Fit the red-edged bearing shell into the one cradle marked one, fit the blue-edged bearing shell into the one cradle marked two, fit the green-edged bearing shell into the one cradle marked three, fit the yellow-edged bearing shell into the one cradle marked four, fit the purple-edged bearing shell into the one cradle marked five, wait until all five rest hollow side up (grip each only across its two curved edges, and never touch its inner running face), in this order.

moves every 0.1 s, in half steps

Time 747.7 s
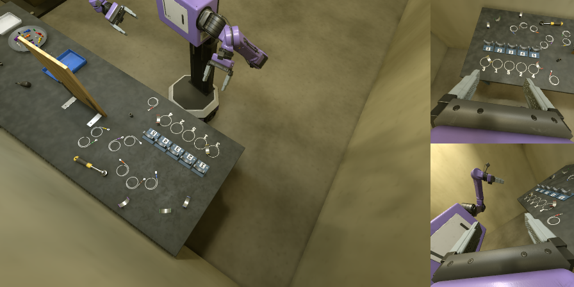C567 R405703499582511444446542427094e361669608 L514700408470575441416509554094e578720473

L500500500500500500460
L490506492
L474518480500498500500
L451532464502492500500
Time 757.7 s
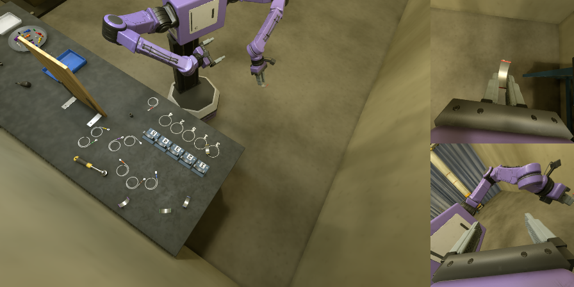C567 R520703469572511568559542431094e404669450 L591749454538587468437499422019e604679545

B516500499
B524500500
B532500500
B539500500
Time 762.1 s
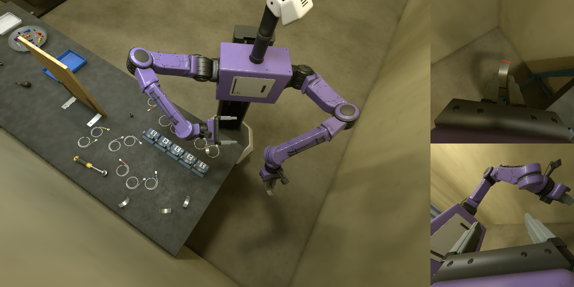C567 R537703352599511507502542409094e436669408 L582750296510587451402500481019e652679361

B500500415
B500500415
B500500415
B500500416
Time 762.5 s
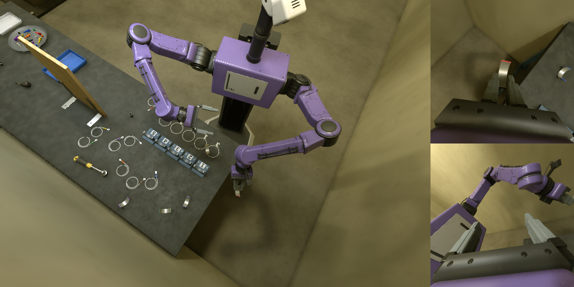C567 R514703362598511482479542412094e431669441 L543750296497587450400500506019e628679341

B500500418
B500500420
B500500422
B500500425
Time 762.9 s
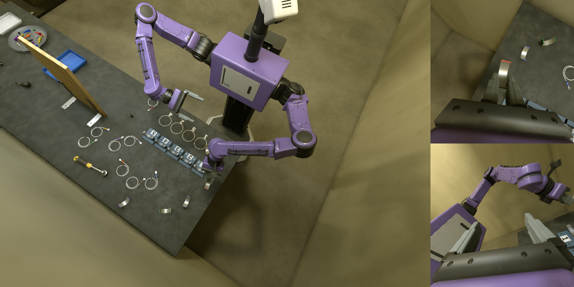C567 R496703376591511459458542419094e434669473 L509749305485587452405500530019e601679328

B500500429
B500500434
B500500438
L502500500 B500500443
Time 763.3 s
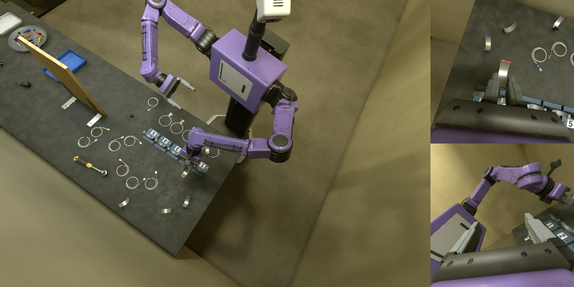C567 R485703388582511444445542428094e443669498 L485749316477587456411500546019e576679323

B500500448
B500500454
B500500460
R502500498 L502500500 B500500466
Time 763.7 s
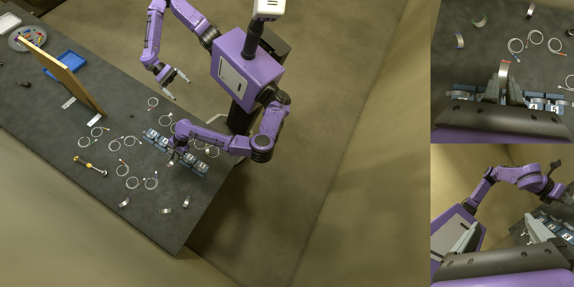C567 R477703401572511432434542437094e452669515 L466750330470587460420500559019e559679322

B500500473
L502500498 B500500480
B500500486
R502500498 L504498497 B500500493
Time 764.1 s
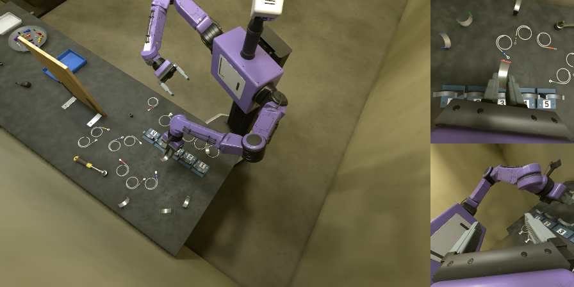C567 R475703406568511428431542441094e456669522 L460750335468587461423500564019e551679322

hold
hold
L500500500502498500500
hold
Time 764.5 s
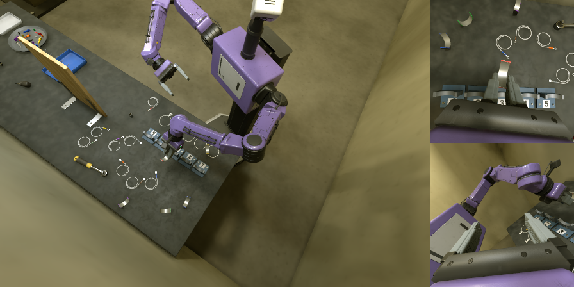C567 R475703405568511428431542441094e457669522 L460749335468587462423500563019e551679322

L498500500500500500500
L500500500
hold
hold
hold
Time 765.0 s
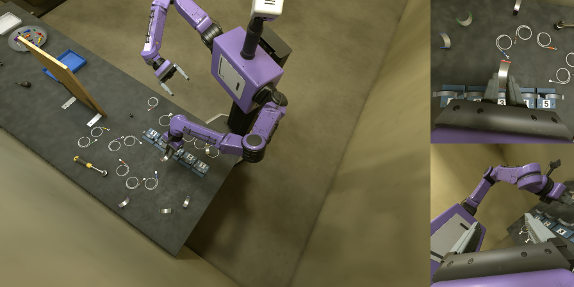C567 R475703405568511428431542441094e457669522 L460749335468587462423500564019e551679322

L502500500
L513500496500506500500
L529502489500514500500
L538502483500526500500
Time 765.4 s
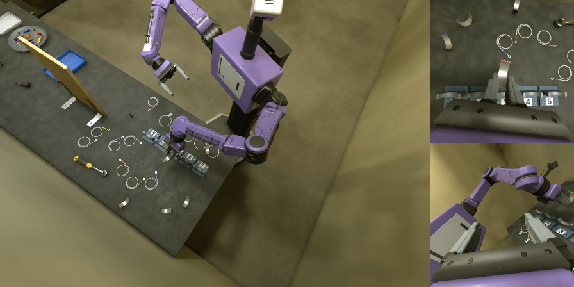C567 R475704405568511428431542441094e457669522 L463750334466587463427500568019e554679320

L542502483500534500500
L542502485502540500500
L544504486502542498500
L544502484500542498500
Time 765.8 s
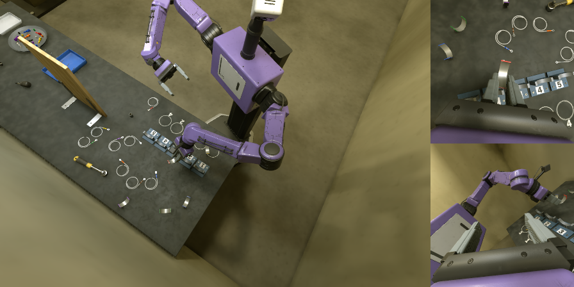C567 R475703405568511428431542441094e457669522 L470750331459587472444500583019e568681315

L544502484500542500500
L544502484500542500500
L544504484502542500500
L544504486502544500500
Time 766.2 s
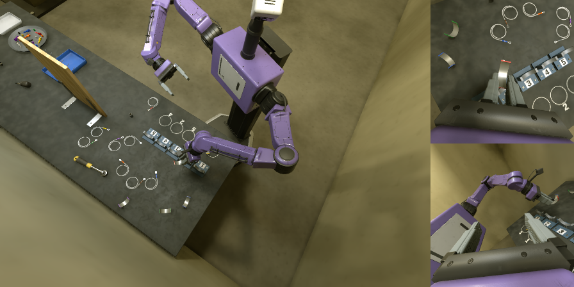C567 R475703405568511428431542441094e457669522 L480751328453587486472500596019e582684313

L544502486500544500500
L546502486500542498500
L546504484500542498500
L546504486502542498500
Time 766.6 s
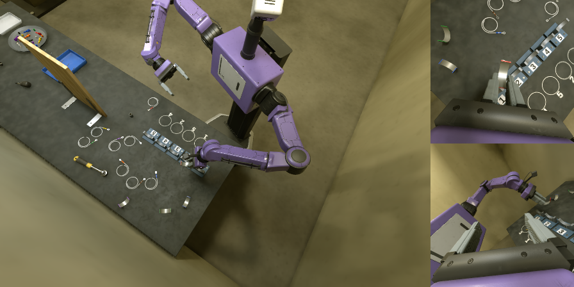C567 R475703405568511428431542441094e457669522 L488751325451587500499500600019e595687313

L546506486500544500500
L546506486500544500500
L548506484500544498500
L548506484500542498500
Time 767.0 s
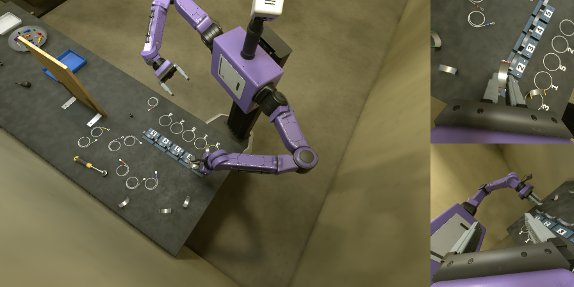C567 R475703405568511428431542441094e457669522 L497752322453588513527500596019e605691315

L548508486500542498500
L546512486500542500500
L542514487500538500500
L533522490500526500500
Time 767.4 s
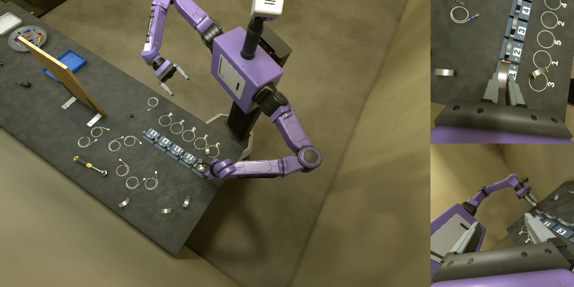C567 R475703405568511428431542441094e457669522 L505754320458587523548500587019e611694317

L523526494500514498500
L512522498
hold
L502502500
